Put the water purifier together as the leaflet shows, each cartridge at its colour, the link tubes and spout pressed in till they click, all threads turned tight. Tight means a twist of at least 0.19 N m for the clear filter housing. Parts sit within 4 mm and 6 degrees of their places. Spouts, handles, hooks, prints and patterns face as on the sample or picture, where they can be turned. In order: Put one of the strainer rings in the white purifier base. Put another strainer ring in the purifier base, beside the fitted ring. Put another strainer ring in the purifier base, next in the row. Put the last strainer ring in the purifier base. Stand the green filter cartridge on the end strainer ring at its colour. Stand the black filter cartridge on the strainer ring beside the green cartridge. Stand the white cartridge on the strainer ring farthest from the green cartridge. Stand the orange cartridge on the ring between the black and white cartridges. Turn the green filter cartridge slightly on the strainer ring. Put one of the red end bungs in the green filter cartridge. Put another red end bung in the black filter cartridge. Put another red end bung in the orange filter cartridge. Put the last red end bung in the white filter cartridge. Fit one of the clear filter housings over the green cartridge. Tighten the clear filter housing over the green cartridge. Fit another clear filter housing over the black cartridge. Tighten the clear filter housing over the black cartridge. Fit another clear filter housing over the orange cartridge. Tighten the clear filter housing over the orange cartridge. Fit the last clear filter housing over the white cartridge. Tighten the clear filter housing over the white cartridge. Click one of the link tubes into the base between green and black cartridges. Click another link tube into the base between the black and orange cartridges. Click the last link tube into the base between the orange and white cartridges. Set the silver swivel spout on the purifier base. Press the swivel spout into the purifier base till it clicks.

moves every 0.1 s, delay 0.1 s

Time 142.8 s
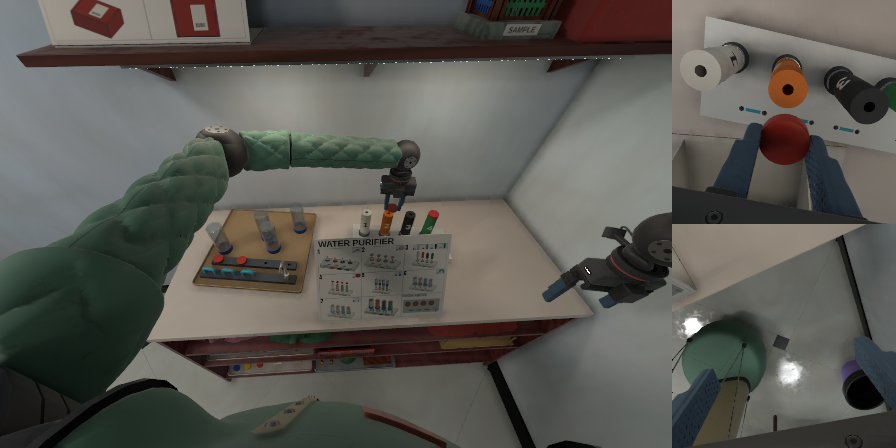C548 R632629307500600500599500488110e690558196 L555651407499600499600500491036e438573372 E507547

L538509508501499500500e551511495
L523517504e536514494
L509513501e523511496
L501503500500500499500
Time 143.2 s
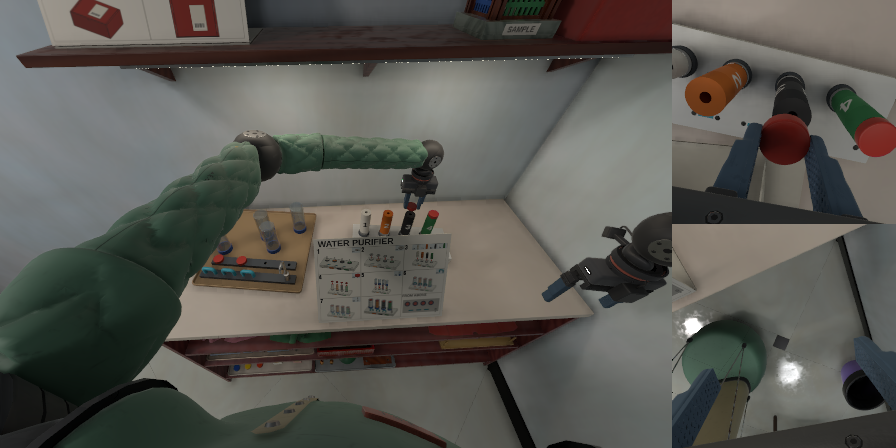C548 R632629307500600500599500488110e689558196 L569656410499600499600501492036e451577371 E507547

hold
hold
hold
hold
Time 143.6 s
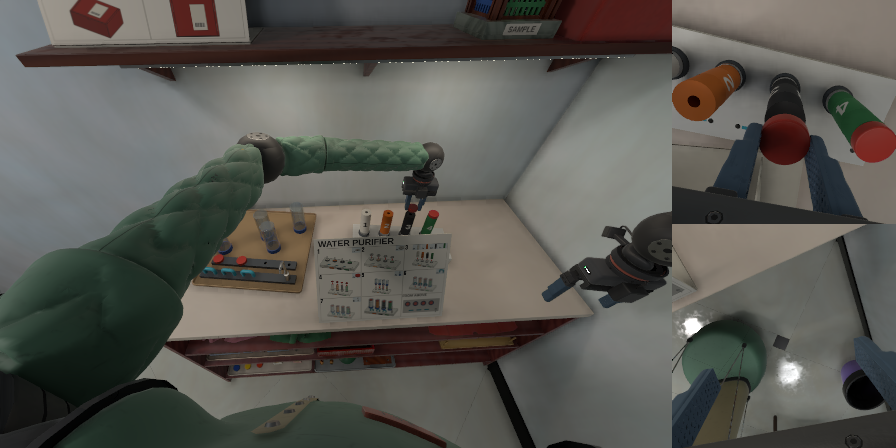C548 R632628307500600500599500488110e690558196 L570656410500600499600500493036e451577371 E507547

L499506499
L499512499
L498513499
L498511499
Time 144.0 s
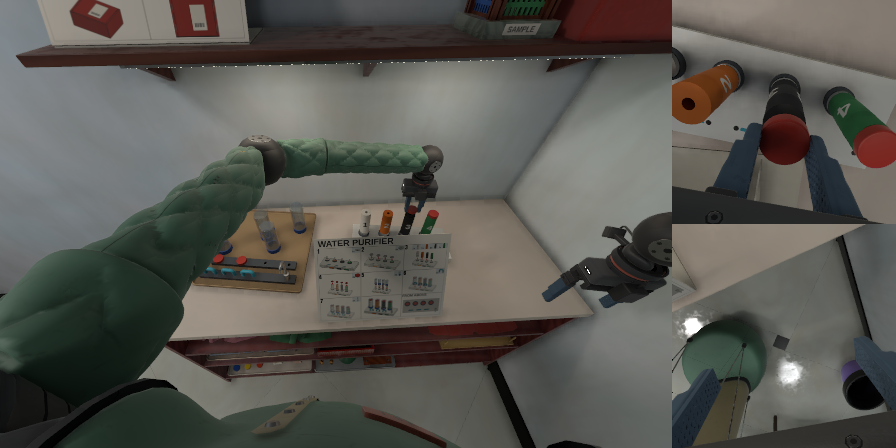C548 R632629307500600500599500488110e689558196 L570660410500600499600500492036e451579370 E507547

L499509499
L499509499
L499507499
hold
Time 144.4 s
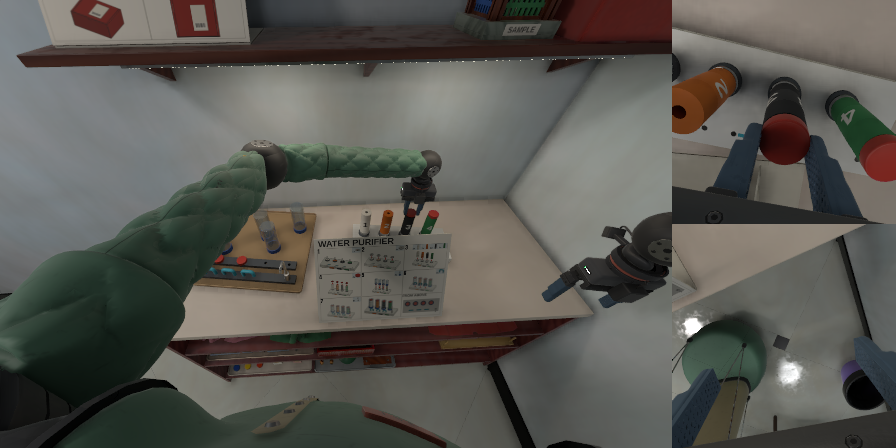C548 R632629308500600500599500488110e690558196 L570663411500600500600500493036e452581370 E507547

L499503498
hold
L498503498500500500519
L498501498
L499499498
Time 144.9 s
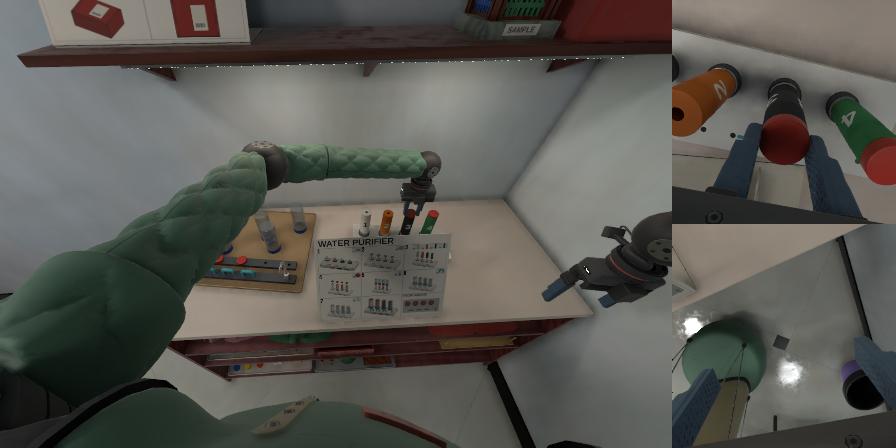C548 R632629308500600500599500488110e690558196 L570663411500600500600500493038e452581370 E507547

hold
hold
L498497498
hold
